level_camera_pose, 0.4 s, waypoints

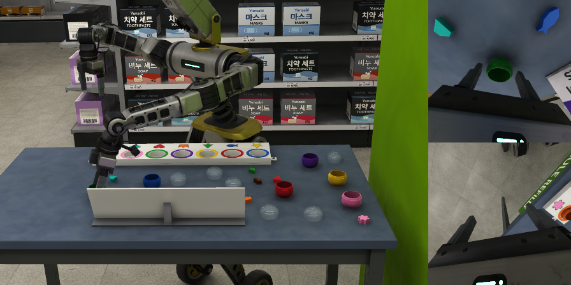R -484 606 2034, -1 100 0, 71 0 -70, 110. L -369 744 1475, -33 94 -8, 23 0 -97, 73. Base. Camera 779, -1 38 92, 100 2 0
R379651759499600500571500430110 L408686619467594492523500403073 B500500500

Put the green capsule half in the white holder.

L408686619467594492524500403049 B499500500
